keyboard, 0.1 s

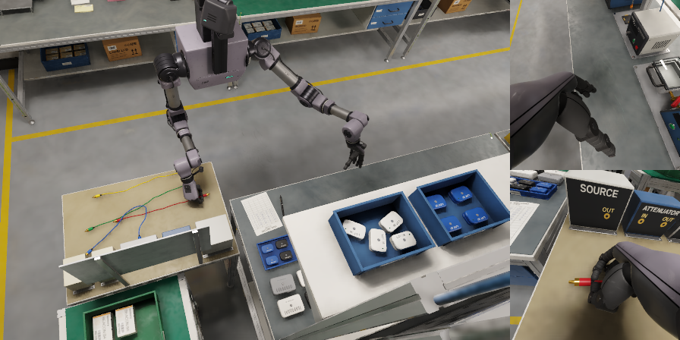R -140 1555 758, 39 91 15, 2 16 -99, 0, tips 15 37 108, 21 51 109, 5 44 63, -12 42 56, -28 40 51. L 609 1336 857, -16 83 -53, -80 -42 -43, 96, tips 15 12 123, 26 -106 124, 5 -106 125, -16 -106 122, -40 -102 103. Base. Camera 1561, 8 85 52, 100 -9 0

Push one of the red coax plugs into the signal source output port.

R> d7 r6 w2 l1
